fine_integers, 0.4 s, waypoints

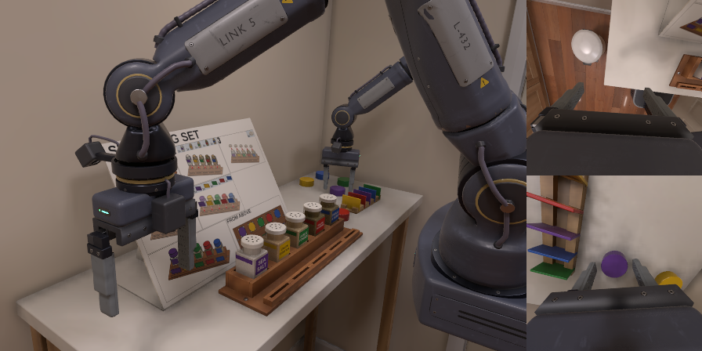R 504 -346 25, 0 0 -100, 96 29 0, 66. L 398 514 158, 0 0 -100, 0 -100 0, 110. Base. Camera 59 808 427, 51 -81 -29, -84 -54 3
50448,-34622,2521,-18713,-25178,-6,6636,39825,51448,15785,-31413,1,32,11000,0,0,0

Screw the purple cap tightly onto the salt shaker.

50421,-34667,1795,-18727,-25193,-14,2636,39768,51486,15783,-31412,1,14,11000,-14,-1,-1
